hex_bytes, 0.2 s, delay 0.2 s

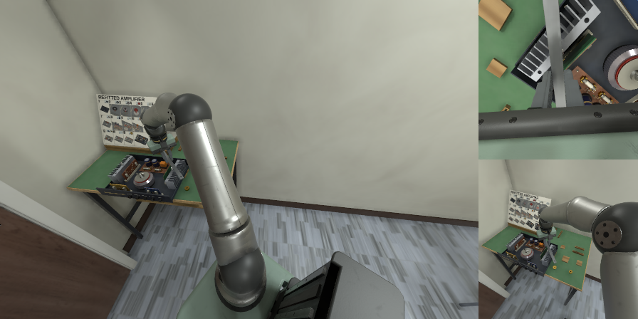R -353 556 571, 0 100 -1, -77 0 -63, 15. Camera 689, 0 70 71, 100 0 0

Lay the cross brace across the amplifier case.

7278D480280D800628FFF
